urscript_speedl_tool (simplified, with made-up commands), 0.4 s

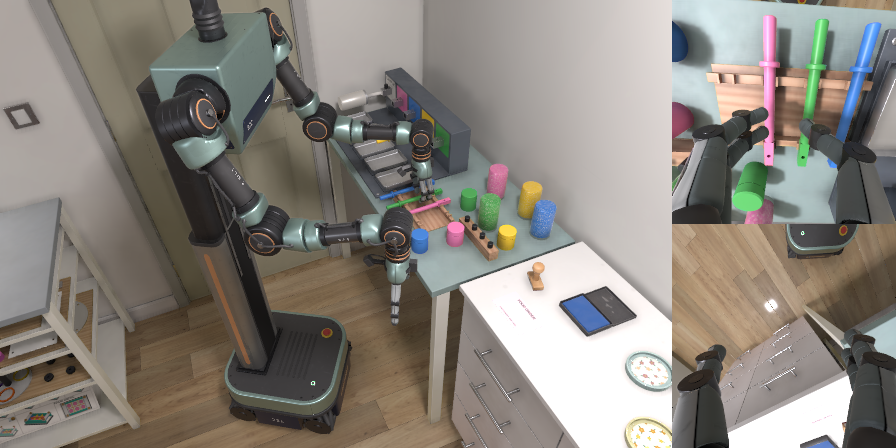R 58 988 818, 0 100 0, 22 0 98, 126, tips 0 -75 146, 12 74 147, -12 74 147. L 176 1061 1310, 0 100 0, -34 -1 94, 33, tips 0 26 146, 12 -25 147, -12 -25 147. Base. Camera 1976, -7 66 74, 99 10 0

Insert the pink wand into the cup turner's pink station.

right: speedl(in_tool([0.000, 0.000, 0.000, 0.00, 0.00, 0.00]), a=5)
right: rq_move(0)
right: set_thumb([0.000, 0.000, 0.000])
right: set_index([0.000, 0.000, 0.000])
right: set_middle([0.000, 0.000, 0.000])
left: speedl(in_tool([0.011, -0.041, 0.029, 0.00, 0.00, 0.00]), a=5)
left: rq_move(187)
left: set_thumb([0.000, 0.000, 0.000])
left: set_index([0.000, 0.000, 0.000])
left: set_middle([0.000, 0.000, 0.000])
set_base([0.000, 0.000, 0.000])
